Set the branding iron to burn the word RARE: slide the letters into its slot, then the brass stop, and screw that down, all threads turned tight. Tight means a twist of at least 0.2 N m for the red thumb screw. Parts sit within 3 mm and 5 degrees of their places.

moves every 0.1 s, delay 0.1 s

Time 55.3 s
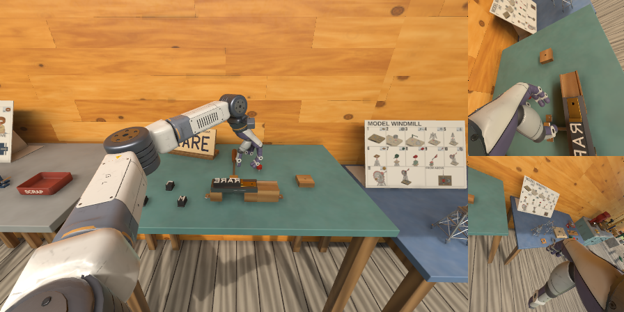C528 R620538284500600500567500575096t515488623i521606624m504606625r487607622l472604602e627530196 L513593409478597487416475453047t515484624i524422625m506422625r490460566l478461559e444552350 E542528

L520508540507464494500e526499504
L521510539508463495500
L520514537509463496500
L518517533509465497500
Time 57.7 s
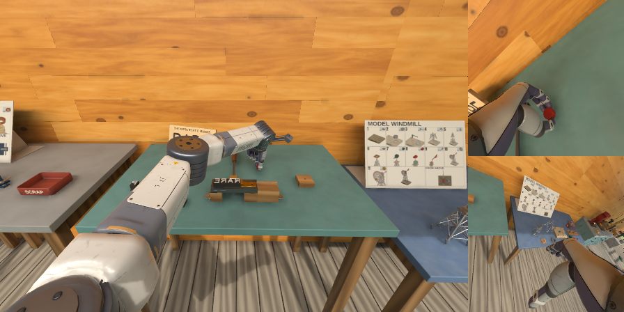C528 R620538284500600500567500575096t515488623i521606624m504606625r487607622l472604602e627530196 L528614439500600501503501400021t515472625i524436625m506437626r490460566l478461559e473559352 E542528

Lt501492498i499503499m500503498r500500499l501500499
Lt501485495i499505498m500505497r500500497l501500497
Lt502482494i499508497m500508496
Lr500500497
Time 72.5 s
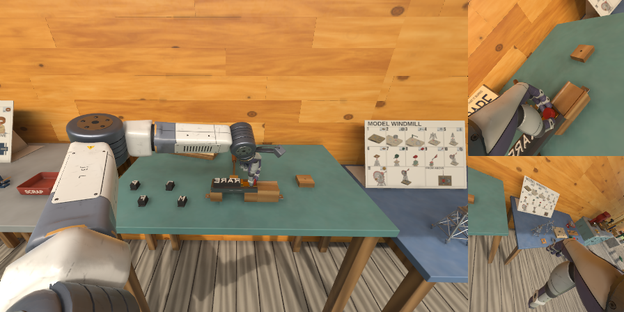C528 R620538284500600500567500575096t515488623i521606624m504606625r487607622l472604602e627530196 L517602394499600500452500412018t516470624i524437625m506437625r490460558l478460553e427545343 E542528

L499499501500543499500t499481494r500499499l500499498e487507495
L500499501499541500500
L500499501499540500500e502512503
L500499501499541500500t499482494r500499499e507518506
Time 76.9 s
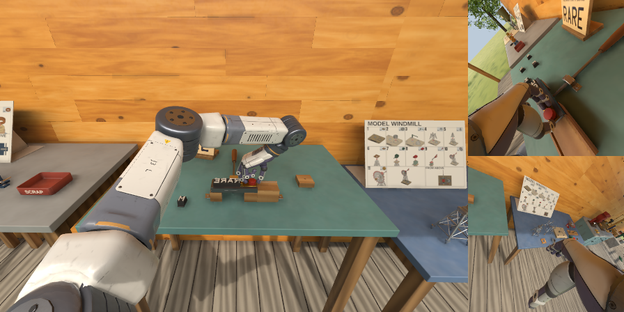C528 R620538284500600500567500575096t515488623i521606624m504606625r487607622l472604602e627530196 L517601394500600501600500491029t515475624i524431625m507431626r490460566l479461559e470541350 E542528

L500501500500473500500
L500500500500487500500
hold
L500500500
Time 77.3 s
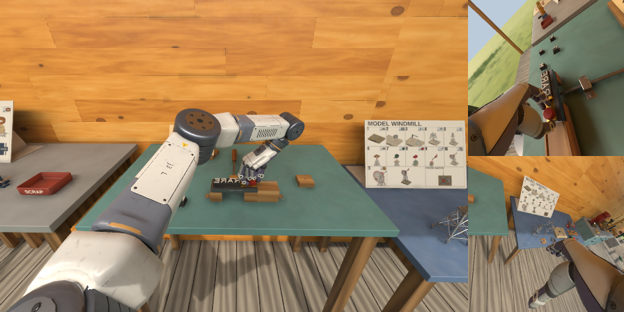C528 R620538284500600500567500575096t515488623i521606624m504606625r487607622l472604602e627530196 L517602394500600501597500525029t515475624i524431625m507431626r490460566l479461559e480543349 E542528

hold
Lt500495500i500505500m500506499
L500500500499502500500
L500500500499504500500t500495500i500505500m500506500
L500500500499508500500t500498500i499505500m499500500
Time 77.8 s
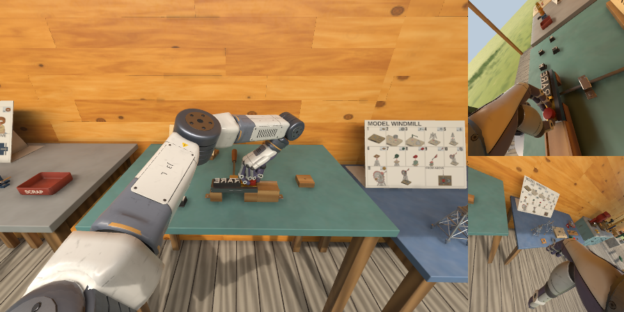C528 R620538284500600500567500575096t515488623i521606624m504606625r487607622l472604602e627530196 L517602394500600500598500522021t515472625i524435625m507435625r490460566l479461559e479543349 E542528

L500500500500514500500t500499500i499501500m500501500e493493500
L500500500500525499500t501492498i499504499m500504498r500499499
L500500500500537499500t501484495i499506498m500508497r500500497l500500497
L500500500500547500500t501485495l501500497e468484499
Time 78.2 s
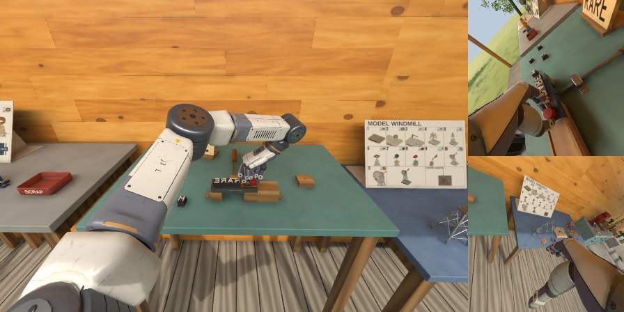C528 R620538284500600500567500575096t515488623i521606624m504606625r487607622l472604602e627530196 L517602394500600499600500496020t515471625i524436626m506436625r490460566l479461559e476540349 E542528

L500500500501553500500t500486496i499508498r500500497
L499500500500556500500t500485496m500508498r500500497l501499498
L499500500500557499500t501483495i499509497m500508497l500500498
L500500500500557499500t501481494i499510497m500509497r500500497l500500498
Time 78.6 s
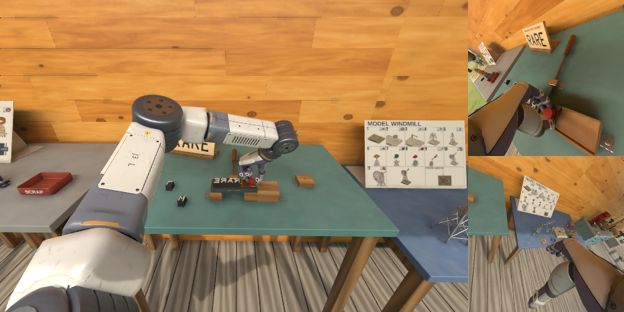C528 R620538284500600500567500575096t515488623i521606624m504606625r487607622l472604602e627530196 L517602394500600500561500421018t515470624i524437625m506437625r490460561l479460555e455536348 E542528

L500500500500557499500t501479493r500500497l500500498
L500500500500557500500l500499498
L500500500500556500500m499509496r500499497l500499498
L500500500500552500500
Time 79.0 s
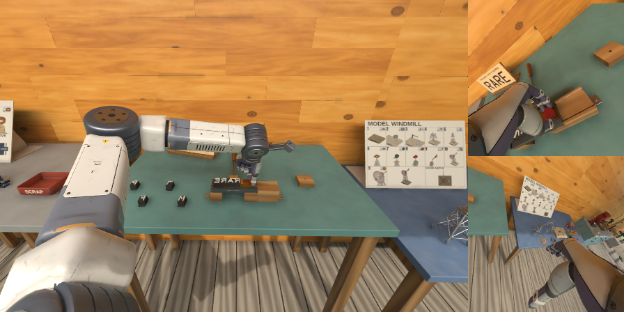C528 R620538284500600500567500575096t515488623i521606624m504606625r487607622l472604602e627530196 L517602394500600499494499400018t515470624i524437625m506437625r490460559l478460553e438540346 E542528

L500500500500549499500e470514490
L500500501500546499500r500499499l500499499
L500500501500543499500
L500500501500542500500
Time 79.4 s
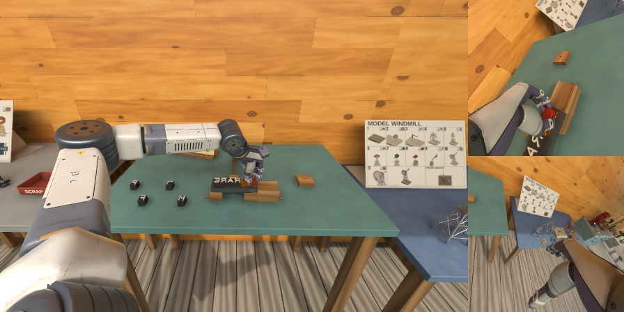C528 R620538284500600500567500575096t515488623i521606624m504606625r487607622l472604602e627530196 L517602394500600500432500427017t515470624i524438625m505437625r490459557l478459552e425546342 E542528

L500500500500542500500i498509497r500498499
L500500500500542500500e509516507
L500500500500543500500
L500500500499547500500
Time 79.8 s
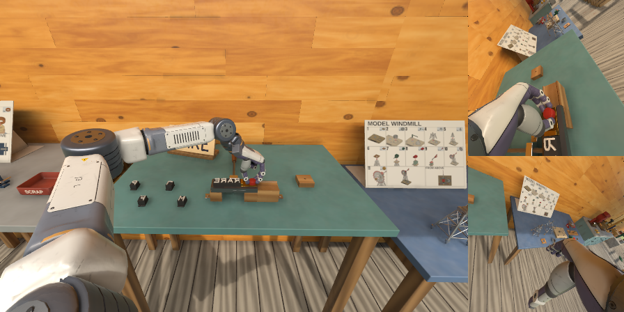C528 R620538284500600500567500575096t515488623i521606624m504606625r487607622l472604602e627530196 L516602394500600500403500477017t516470624i524437625m505437625r490457556l478458551e426551343 E542528

L500500500499551500500t499481494
L501500500499554500500
L501500500500557500500
L501500500500558500500e569500512
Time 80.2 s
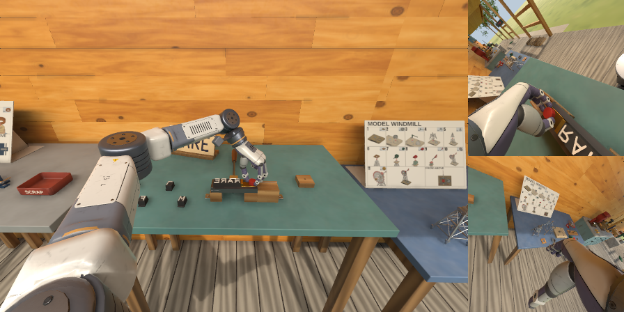C528 R620538284500600500567500575096t515488623i521606624m504606625r487607622l472604602e627530196 L516602394500600500412500548017t516469624i524437625m505437625r490457556l478458551e439555349 E542528

L501500499499555500500
L501500499499544501500
L501500499499530501500
L500500499500515501500
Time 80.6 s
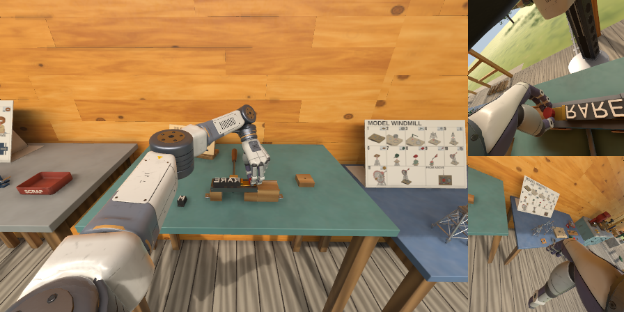C528 R620538284500600500567500575096t515488623i521606624m504606625r487607622l472604602e626529196 L516601394502600500462501593017t516469624i524437625m505437625r490457556l478458551e465555352 E542528

hold
hold
L500500499499498502500t499486496i498508498m501507498
L500499499499493501500t499495499i499503499m500502499
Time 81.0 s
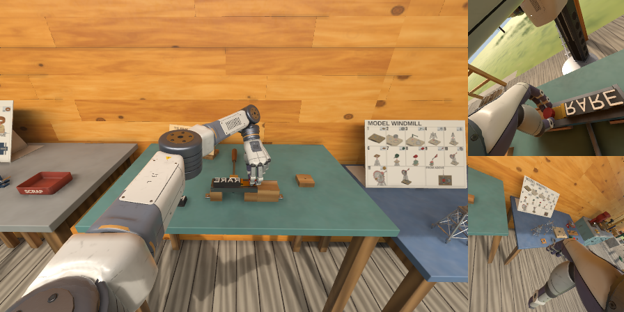C528 R620538284500600500567500575096t515488623i521606624m504606625r487607622l472604602e627529196 L517602394501600500470500595017t515469624i524437625m505437625r490457556l478458551e470555352 E542528

L500499499500479501500t500501500i500499500m500499500
L500499500501465500500t500503500i500496500m499497500e451497500
L499499500500453500500t501504500i500495500m500495500
L499498500500446500500m500496500
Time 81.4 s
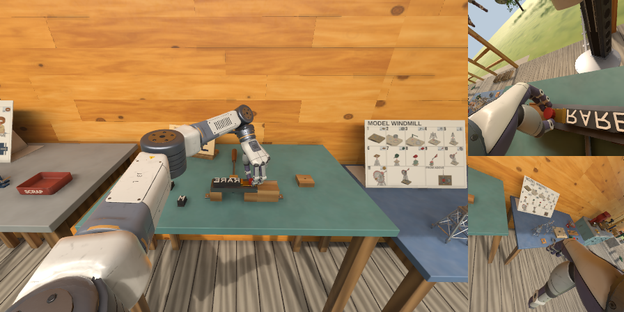C528 R620538284500600500567500575096t515488623i521606624m504606625r487607622l472604602e627530196 L517602394500600500438500579023t514472625i524434625m505435625r490457556l478458551e460555352 E542528

L499498500500443500500m500498500r500501502l500501501e435497486
L500498499500442499500i500499500m500499500r500503503l500501504
L500500499500447499500m501500500r500502506l500501503
L500500499501452499500r500501504l501501505
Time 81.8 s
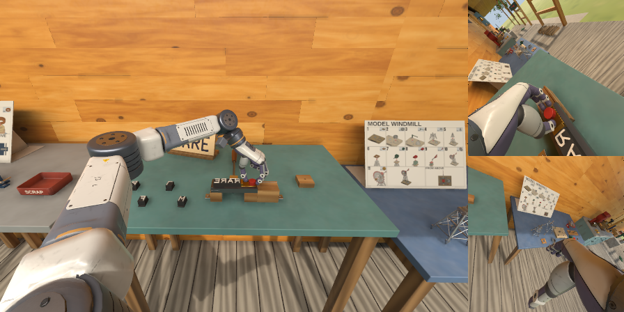C528 R620538284500600500567500575096t515488623i521606624m504606625r487607622l472604602e627530196 L516601394499600499401499510028t515475625i524431625m505431625r490459558l478459554e435554347 E542528

L500500500501455500500l501501504e477494489
L501500500500456500500r500500502l500500503
L501500500500457499500l500500502
L500500500500457500500r500500502
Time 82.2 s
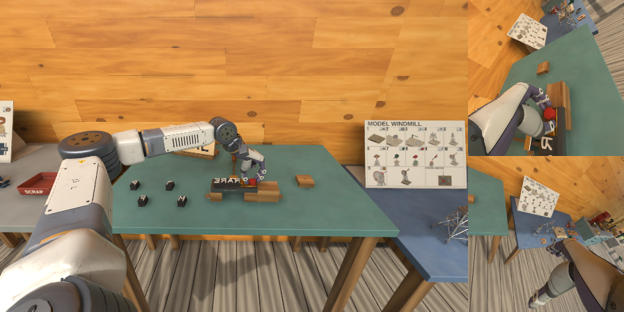C528 R620538284500600500567500575096t515488623i521606624m504606625r487607622l472604602e627530196 L516601394500600500414500449029t515475625i524431625m506431625r490459562l478460558e424552342 E542528

L500499500500456500500r500500502
L501500501500454500500r500500502
L501500501500449500500r500500502l501501501
L501500500500444501500
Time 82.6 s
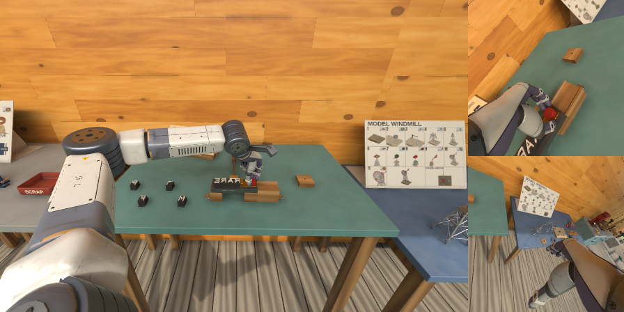C528 R620538284500600500567500575096t515488623i521606624m504606625r487607622l472604602e627530196 L517601394501600499462500407029t515475625i524431625m506431625r490460565l478460559e426550343 E542528

L501500500500442501500
L501501500500442501500e552485512
L500500500500441501500
L500499501500441501500
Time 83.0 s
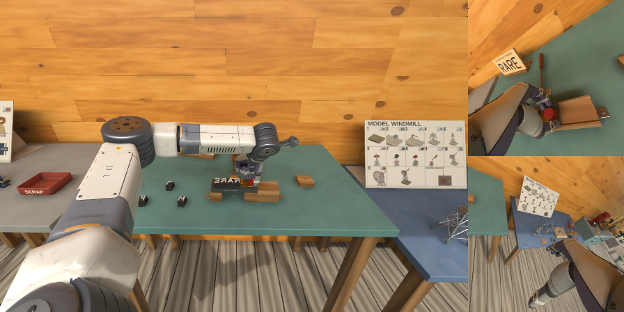C528 R620538284500600500567500575096t515488623i521606624m504606625r487607622l472604602e627530196 L517601394501600500542500409029t515475625i524431625m506431625r490460566l479461560e443546349 E542528

L501501500499442501500e554494503
L500503499498441501500e554489499
L500501499499441501500e551490496
L501501499500445501500e545495494
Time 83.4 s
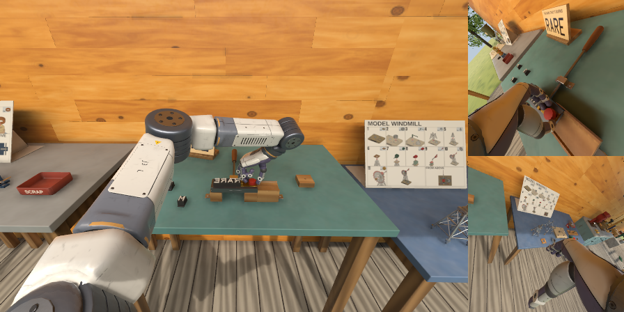C528 R620538284500600500567500575096t515488623i521606624m504606625r487607622l472604602e627530196 L516602394500600500596499471029t515475625i524431625m506432625r490460566l479461560e465543350 E542528

L501501500500459500500
L500500501500474500500e518503497
L499500500500488500500
L500500500500496500500
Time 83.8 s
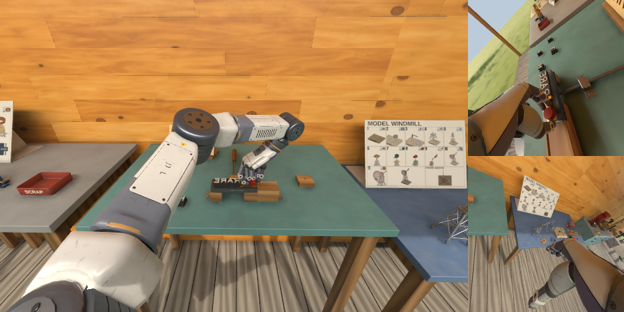C528 R620538284500600500567500575096t515488623i521606624m504606625r487607622l472604602e627530196 L517602394500600500597500523029t515475625i524431625m506432625r490460566l479461560e479542349 E542528

hold
hold
L500501500500502500500t500494500i500505500m500505500
L500501500500504500500
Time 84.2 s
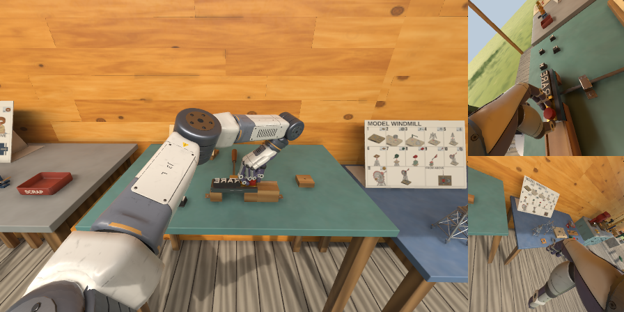C528 R620538284500600500567500575096t515488623i521606624m504606625r487607622l472604602e627530196 L517602394500600500597500524028t515475625i524431625m506432625r490460566l479461560e480542349 E542528

L500500500500507500500t500494500i500505500m500505500
L500500500500513500500t500500499i500506500
L500500500500525500500t500494498i499503499m500503499
L499500501500536500500t500486496i498506498m500506497r500500498l500500498e478486500
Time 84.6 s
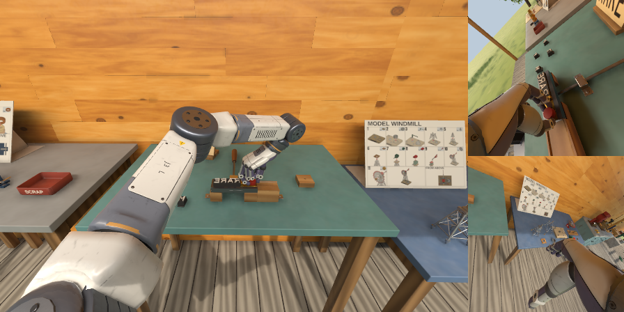C528 R620538284500600500567500575096t515488623i521606624m504606625r487607622l472604602e627530196 L517602394500600500600500510021t516472625i525436626m506436626r490460566l479461560e478541349 E542528

L500500501500546500500t501479494i498508497m499508496r500500497
L500499500500553500500t502479493i499509497m499509496l501500497
L499499500500556500500i499510497r500500497e454490498
L499500500500556499500r500500497l501499497e448501498
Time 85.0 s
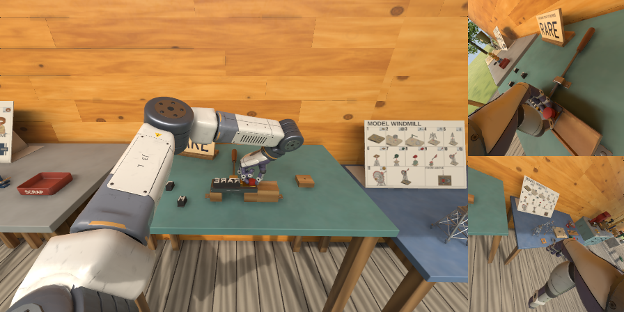C528 R620538284500600500567500575096t515488623i521606624m504606625r487607622l472604602e626530196 L517602394500600499583500445018t516469624i524436625m505437625r491460563l479461557e466536349 E542528

L499499501500557499500t501480494
L499499501500556499500r499500497l500500498
L500500501500556500500l500500498
L500500501500556500500t500480493r500499497l500500498e452515489
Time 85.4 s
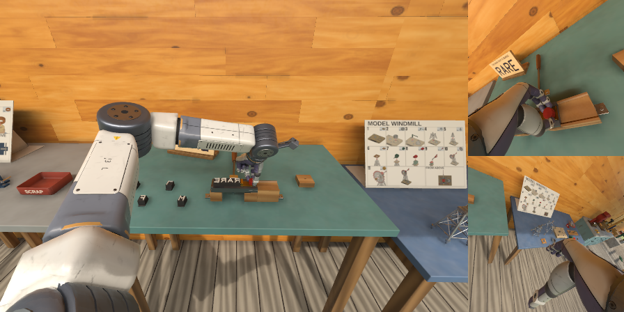C528 R620538284500600500567500575096t515488623i521606624m504606625r487607622l472604602e627529196 L517602394500600499516499401017t516469624i524437625m505437625r490460560l479461554e444538347 E542528

L500500501500553499500
L500500501500549499500r500499498l500499498
L500500501500546499500
L500500501500543499500
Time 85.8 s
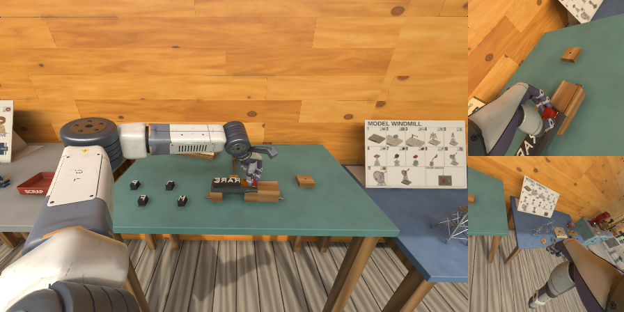C528 R620538284500600500567500575096t515488623i521606624m504606625r487607622l472604602e627529196 L517602394499600500445499416017t516469624i524437625m505437625r490459557l479460552e428545343 E542528

L500500501500541500500m501508497r499499499l500499499e496505499
L500500501500541500500e503508503
L500500501500542500500e509516507
L500500500500544500500
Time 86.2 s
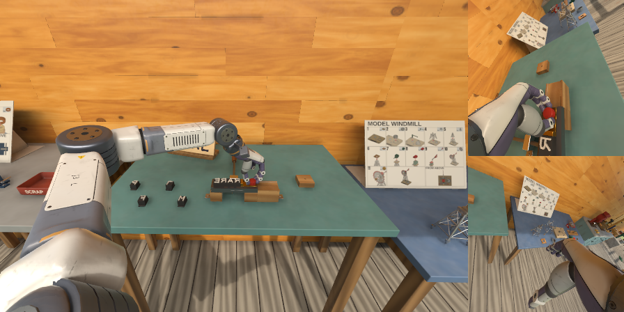C528 R620538284500600500567500575096t515488623i521606624m504606625r487607622l472604602e627530196 L516602394500600500408500461018t516470624i524437625m506437625r490458556l478459551e425549342 E542528

L500500500500548500500
L500500500499551500500
L500500500499554500500
L500500500500556500500
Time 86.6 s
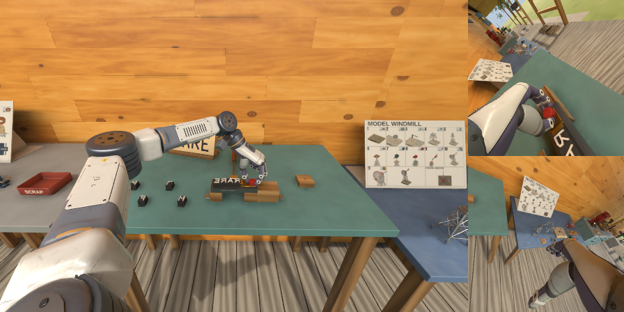C528 R620538284500600500567500575096t515488623i521606624m504606625r487607622l472604602e627530196 L516602394500600500404500528018t516469624i524436625m506437625r490458556l478459551e434554347 E542528

L500500499500557500500
L500500499499556501500t499481494r500499500e573498507
L501500499499545501500
L500500499500530501500
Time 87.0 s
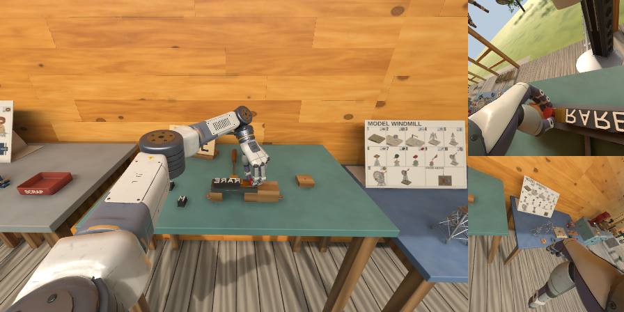C528 R620538284500600500567500575096t515488623i521606624m504606625r487607622l472604602e627530196 L517602394501600500452500588018t516469624i524436625m506437625r490458556l478459551e459555352 E542528

L500500499500516501500
hold
hold
L500500499500501501500
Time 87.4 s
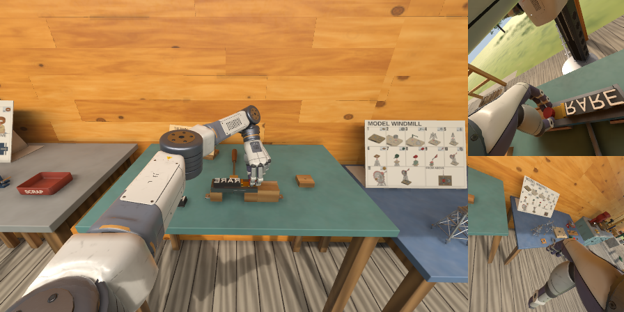C528 R620538284500600500567500575096t515488623i521606624m504606625r487607622l472604602e627530196 L517602394501600500470500595018t516469624i524436625m506437625r490457556l478459551e470555352 E542528

hold
hold
L500500499499497500500t499485495i498508497m500507497
L500500499499492500500t499494498i499503499m500503499
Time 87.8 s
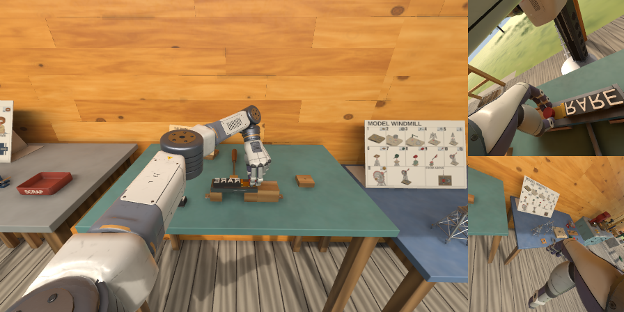C528 R620538284500600500567500575096t515488623i521606624m504606625r487607622l472604602e627530196 L517602394500600500470500595018t516469624i524437625m506437625r490457556l478459551e471555352 E542528

L499499499500479500500t500501500i500499500m500499500
L499499500500466500500t501503500i500497500m500497500
L499499500500453500500t502504500i500494500m500495500e440497497
L499498500500446500500t501503500
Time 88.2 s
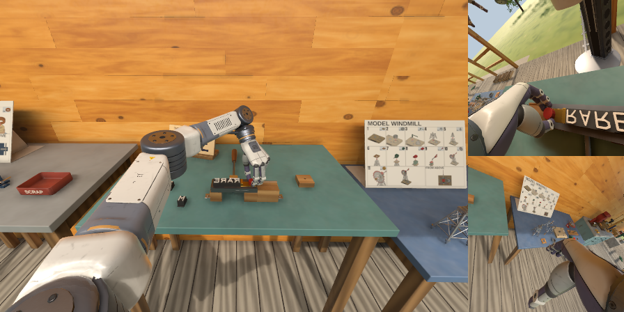C528 R620538284500600500567500575096t515488623i521606624m504606625r487607622l472604602e627530196 L517602394500600500439500579023t515472624i524435625m506434625r490457556l478459551e460555352 E542528

L499498499500442500500i500497500r500501502l500501501
L500498500500442499500l500501503
L500499500501447499500t499501500r500502506e453495483
L500499500501452499500r500501504l501501506
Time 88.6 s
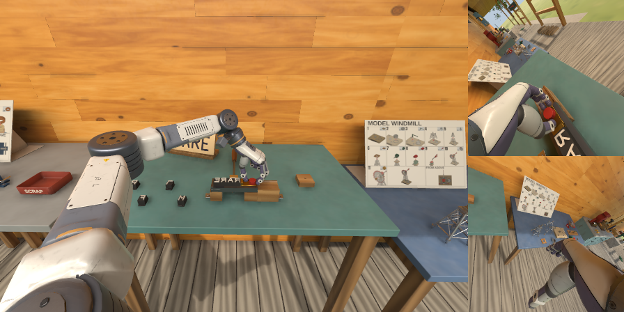C528 R620538284500600500567500575096t515488623i521606624m504606625r487607622l472604602e627529196 L517601394499600499401499511029t516475624i524431625m506431625r490458558l478460553e435554347 E542528

L500500500501455499500l501500504
L500500500500456500500r500500502
L501500500500457500500i500501500r500500502l500500502
L501500500500456500500r500500502
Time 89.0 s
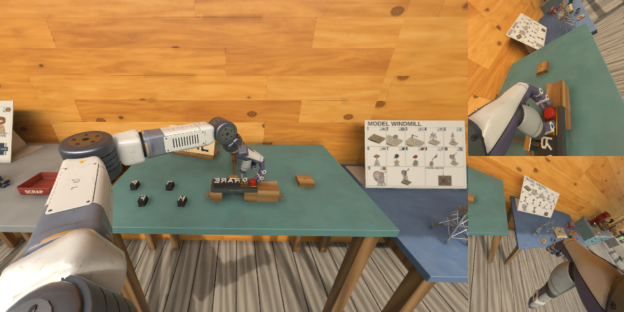C528 R620538284500600500567500575096t515488623i521606624m504606625r487607622l472604602e627530196 L516601394499600500414499449029t515475624i524431625m506431625r490459562l479460557e424552342 E542528

L500500500500456500500r500500502
L500499500501454500500r500500502l501500501
L501500501501449500500r500500502
L501500501500444500500l501501501
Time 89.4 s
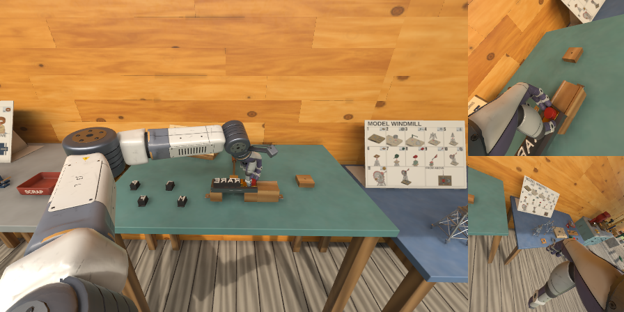C528 R620538284500600500567500575096t515488623i521606624m504606625r487607622l472604602e627530196 L516601394500600500462500408029t515475624i524432625m506431625r490459565l479460559e427550343 E542528

L501500501500441500500
L501500500500441501500e552485512
L501500500500442501500
L500500500500442501500e555493507
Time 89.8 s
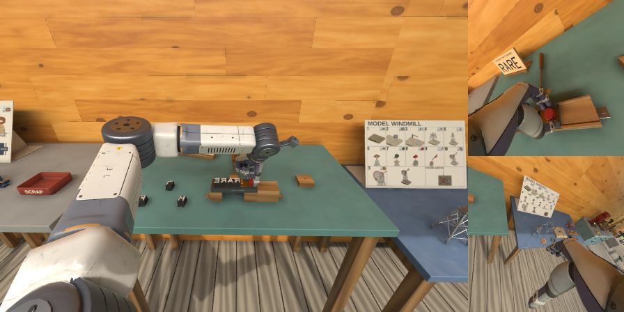C528 R620538284500600500567500575096t515488623i521606624m504606625r487607622l472604602e627530196 L517601394501600500542500409029t515475624i524432625m506431625r490459566l479461560e443546349 E542528

L500502499499441501500e555493503
L500502499499442501500e554488499
L501500500499442501500e551492496
L501501500499445500500e544499495
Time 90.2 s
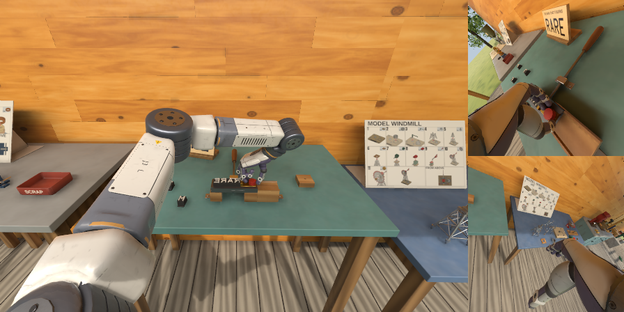C528 R620538284500600500567500575096t515488623i521606624m504606625r487607622l472604602e627530196 L516602394500600500598500480029t515475624i524432625m506431625r490459566l479461560e470542350 E542528

L500502500500458500500e532502496
L500500500500473500500
L499500500500488500500
hold
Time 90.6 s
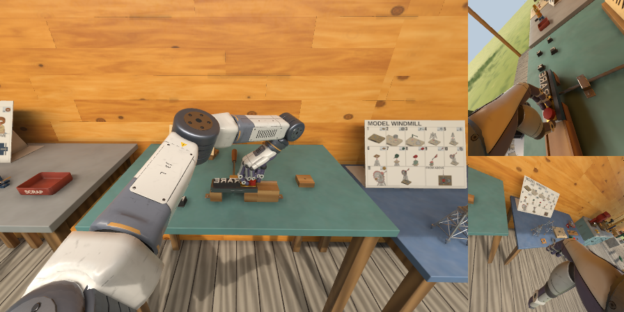C528 R620538284500600500567500575096t515488623i521606624m504606625r487607622l472604602e627530196 L517602394500600500597500524029t515475624i524432625m506431625r490459566l479461560e479543349 E542528

L500500500500500500500
hold
Lt500495500i500505500m500505500
L500500500500501500500
L501499500500503500500t500495500i500505500m500505500
L501499500500508500500t499500500i500505500m500505500
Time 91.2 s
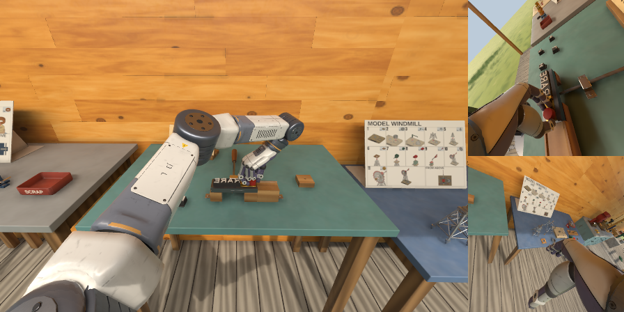C528 R620538284500600500567500575096t515488623i521606624m504606625r487607622l472604602e627530196 L517602394500600500597500523022t515472624i524435625m506435625r490459566l479461560e479543349 E542528

L500500500500515500500t500498499i499501499m500502499e493490499
L500500500500526500500t501487496i498507498m499507497r500500499l500499498
L500500500500537500500t502475491i498511496m499511494r500500497l500500497
L500500500500547500500t503469488i498515495m499514494
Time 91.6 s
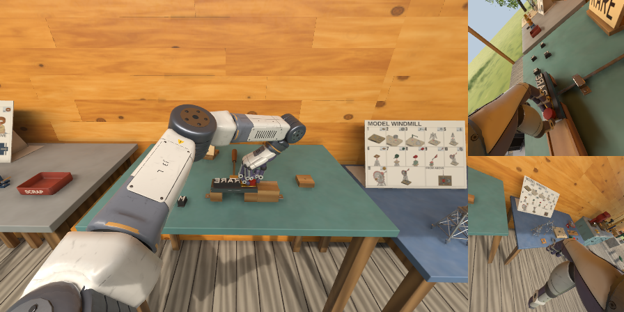C528 R620538284500600500567500575096t515488623i521606624m504606625r487607622l472604602e627530196 L517602394500600500600500502020t515471624i524436625m506437625r490459566l479461559e476540349 E542528

L500499500500553500500t502471489m500514494r500500497l501500497e460487499
L500499500500556500500i497515495r500500497
L500500500500557500500l501499498
L500500501500556499500r500500497l500500498e445511497
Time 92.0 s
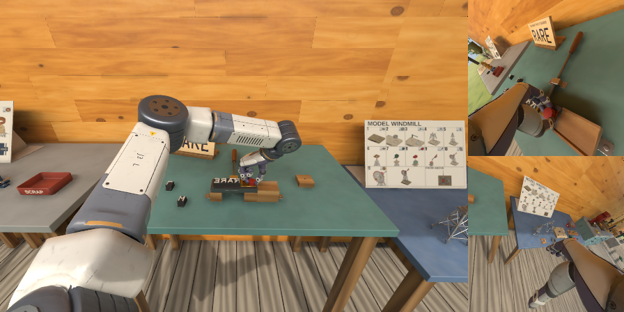C528 R620538284500600500567500575096t515488623i521606624m504606625r487607622l472604602e627530196 L517602394499600500575500434017t515469624i524437625m506437625r490460562l479461556e461535349 E542528

L500499501500556499500
L499499501500556500500r500499497l500500498
L500500500500555500500e453515489
L500500500500552500500
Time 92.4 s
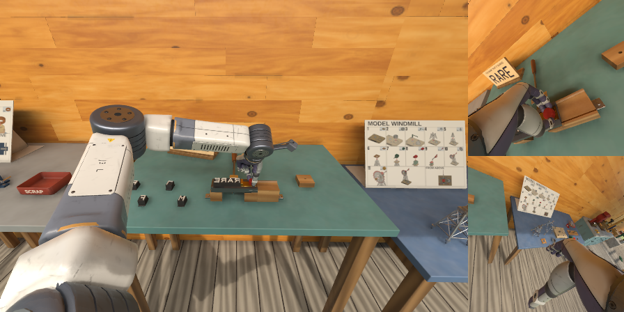C528 R620538284500600500567500575096t515488623i521606624m504606625r487607622l472604602e627530196 L517602394499600500504500400017t515470624i523437625m506438625r490460559l479461554e438541346 E542528

L500500500499549500500t502471488r500499498l500499499
L500500501499546500500
L500500501500543499500
L500499500500541499500r499499499l500499499
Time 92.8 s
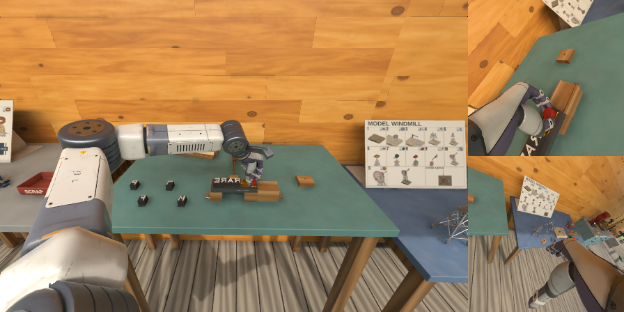C528 R620538284500600500567500575096t515488623i521606624m504606625r487607622l472604602e627530196 L517602394499600500432499427017t515470624i523437625m506437625r490458557l478459552e424548342 E542528

L500499500500541500500
L500499501500542500500
L500499500500543500500
L500499500500547500500
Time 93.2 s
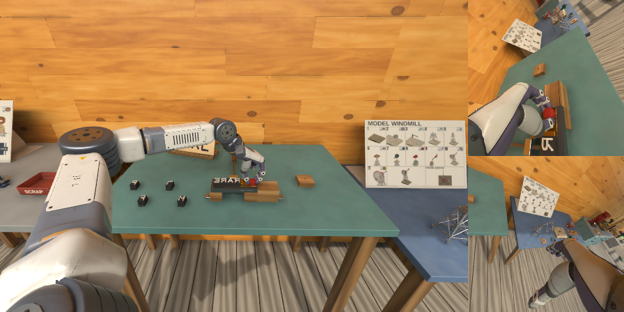C528 R620538284500600500567500575096t515488623i521606624m504606625r487607622l472604602e627530196 L517602394500600500405500469017t516469624i523437625m506437625r490458556l478459551e426550343 E542528

L500500500500551500500
L500499500500555500500
L500499500500557501500
L501499500499558501500
